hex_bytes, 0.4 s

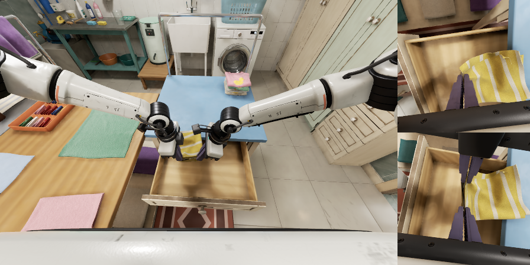R 5 522 272, -34 94 4, 5 -2 100, 5. L -86 524 272, 11 99 1, 4 -2 100, 4. Base. Head 0 52. Camera 1339, 0 79 61, 100 0 0

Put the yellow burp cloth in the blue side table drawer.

7B66F98A683B801812F318066FA8BC83F7FB7FAFFF800800800800800
